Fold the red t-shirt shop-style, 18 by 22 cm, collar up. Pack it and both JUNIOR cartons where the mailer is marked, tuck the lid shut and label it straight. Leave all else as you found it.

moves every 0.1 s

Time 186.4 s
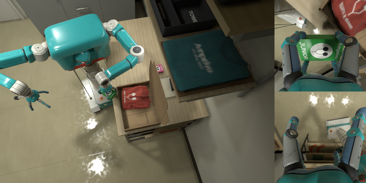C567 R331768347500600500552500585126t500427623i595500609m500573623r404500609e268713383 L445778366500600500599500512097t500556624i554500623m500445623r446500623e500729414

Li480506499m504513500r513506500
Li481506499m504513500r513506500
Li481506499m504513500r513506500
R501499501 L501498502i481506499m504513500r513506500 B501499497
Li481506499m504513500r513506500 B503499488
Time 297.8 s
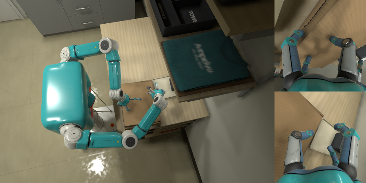C567 R535776369498571570600499503057t500469623i553500623m500540623r402500607e488753279 L484783346530595505484500599074t500540623i559500624m500452623r402500606e458700408

Rr498500497 L497504500498500509500
Rr499500498 L498505499499500508500i511500497
Rr498500498 L498506499499500506500i510500498
Rr496500496 L498507499499500504500i508500499
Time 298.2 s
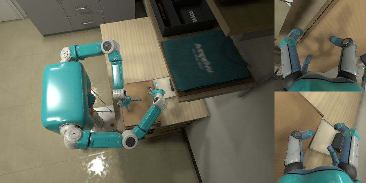C567 R535777369498571570600500503057t500469623i553500623m500540623r402500607e488753279 L483786346518598503484500599074t500540623i563500623m500452623r402500606e460705410

Rr496500496 L498506500499500503500i501500500m500499500
Rr498500498 L498506500500500502500
L499505499500500501500
Rr499500499 L499504499t500501500
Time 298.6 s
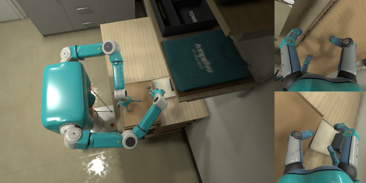C567 R535777369498571570600500503057t500469623i553500623m500540623r401500606e487753279 L482788346515599503484500599074t500540623i565500623m500452623r402500606e461707410

L499502500
L499502500
hold
Lm500500501
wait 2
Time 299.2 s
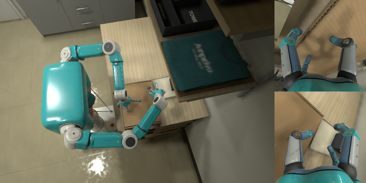C567 R535777369498571570600500503057t500469623i553500623m500540623r401500606e487753279 L482789346515599502484500599075t500540623i565500623m500452623r402500606e461708410

R499497499 L499501500m500500499
R499494499 Lm500500499
R500487500 L499502500t500499500
R499481500 L499502500
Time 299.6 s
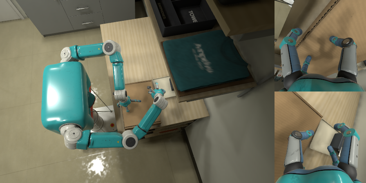C567 R535773369498571571600500503057t500469623i553500623m500540623r400500605e488752279 L482790346515599503484500599074t500540623i565500623m500452623r402500606e461708410

R499485500500502503500 L499503500500500499500
R499491500500504506500 L500503500t500499501m500500501
R500494500501506508500 L500502500
R500495499501508510500 L500501500
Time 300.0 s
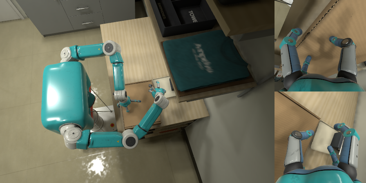C567 R535770369497570571599509496057t500469623i553500623m500540623r400500605e488750279 L482791346515599503484500599074t500539624i565500623m500452623r402500606e461708410

R500496498501509512500
R500496498502509512500 Lt500499500
R500497498501505508500 Lt500499499
R500498498500502503500 Lm500500499
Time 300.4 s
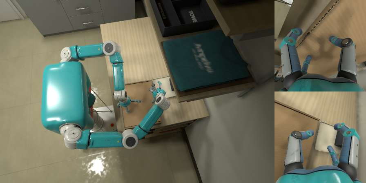C567 R535769368494568573596524486057t500469623i553500623m500540623r400500605e488750279 L482791346515599503484500599073t500539623i565500623m500452623r402500606e461709410

Lt500500498
Lt500501499m500499499
Lt500502499
R500497498501504505500 L499498500t500501501m500499501
R501496497501508511500 L499496500e498494498
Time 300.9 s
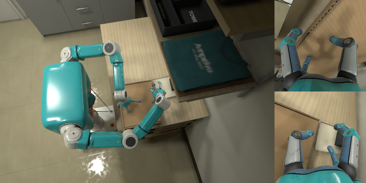C567 R535769368494568573596524485057t500469623i553500623m500540623r400500605e488750279 L482792346516599502484500599075t500540622i565500623m500452622r402500606e461709410

R502496495501510513500 L499494500e498494498
R501496495502510513500 L499493499m500501500
R502497494502510514500 L499491499
R502497493501510514500 L500488500
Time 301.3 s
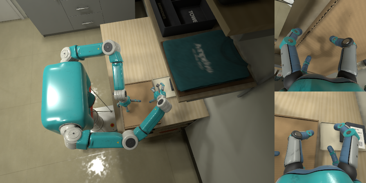C567 R536768366492565576586543473057t500469623i553500623m500540623r400500605e488750278 L482790346516599503484500599076t500540623i565500623m500451623r402500606e460706410

R502497493501510513500 L499487501
R502497492502509513500 L499488500
R503497491502509513500 L499488500
R504498490501510514500 L499488501
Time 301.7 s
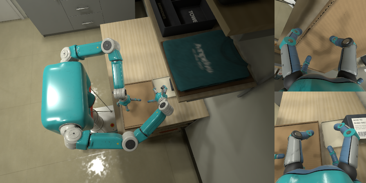C567 R538767362489560579568562462057t500469623i553500623m500540623r400500605e488751276 L482784346516599502484500599075t500540623i565500623m500452623r402500606e460704411

R504498490501510513500 L499489503
R503498489501510513500 L499490505
R504498489502510513500 L498489506
R504498488502509513500 L498489507
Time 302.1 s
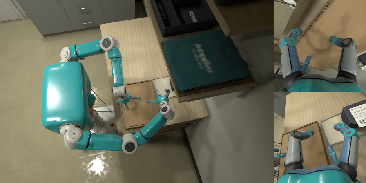C567 R540766358490557582548575454057t500469623i553500623m500540623r400500605e488752273 L482780348516599502484500599075t500540623i565500623m500452623r402500606e459702413

R504498487501509513500 L498490508
R505498487501510514500 L498490510
R505498488501509513500 L498490511
R505499488501508511500 L498491511
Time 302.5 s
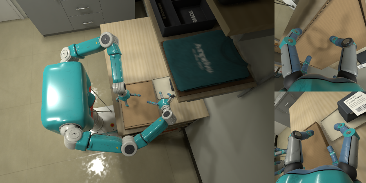C567 R542766352490553584525583450057t500469623i553500623m500540623r400500605e487752270 L482776352516599502484500599075t500540623i565500623m500452623r402500606e458699418

R504498489501507509500 L498492511
R503498490501506508500 L498493511
R502499492501505506500 L498494509e496493507
R501499494501504505500 L498495507e496493505
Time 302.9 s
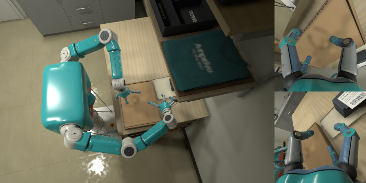C567 R544766348492551586509586450057t500469623i553500623m500540623r400500605e487753267 L481773357516599502484500599075t500540623i565500623m500452623r402500606e456697422

R500498496500502504500 L498497505e498497504
R500498498500501502500 L499498504e499499503
Le500500501
R500499499 L499498500
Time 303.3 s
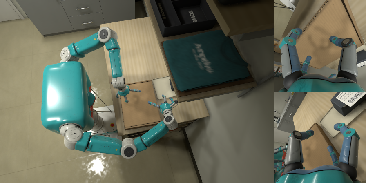C567 R545766347492550586505587450057t500469623i553500623m500540623r400500605e486753266 L481773358516599502484500599075t500540623i565500623m500452623r402500606e456696424

L499498499500500499500
hold
hold
Ri507500500
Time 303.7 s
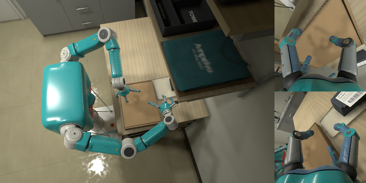C567 R545766347492550586505587450057t500469623i553500623m500540623r400500605e487753267 L481773358516599502484500599075t500540623i565500623m500452623r402500606e456696424

hold
Ri514500497
Ri514500497
Ri514500496
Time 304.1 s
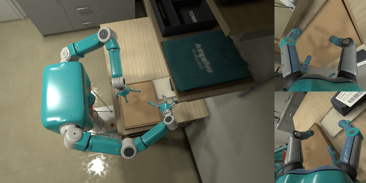C567 R545766347492550586505587450057t500469623i567500621m500540623r400500605e486753267 L481773358516599502484500599075t500540623i565500623m500452623r402500606e456696424

Ri514500495
Ri513500494
Ri512500495
hold
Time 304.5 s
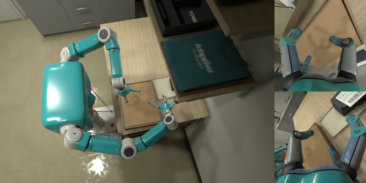C567 R545766347492550586505587450057t500469623i581500616m500540623r400500605e486753267 L481773358516599502484500599075t500540623i565500623m500452623r402500606e456696424

Ri506500498
Ri505500498
Ri505500497
Ri505500497
R498499498500501500500i505500498 B500500501
Ri504500498 L499499501 B500500502
